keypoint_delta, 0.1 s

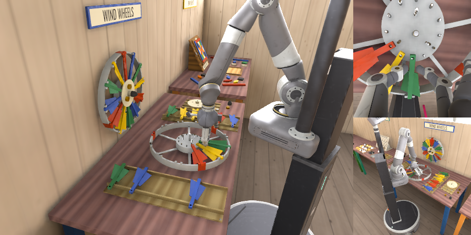R 163 655 1040, 4 100 5, 28 -6 96, 19, tips 0 -22 176, 30 123 158, 0 20 178, -30 124 158. Base. Camera 1520, 1 46 89, 100 -2 0

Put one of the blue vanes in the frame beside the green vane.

R503480504503500504498501496t500500500i500501499m500500500r500501499 B500500500
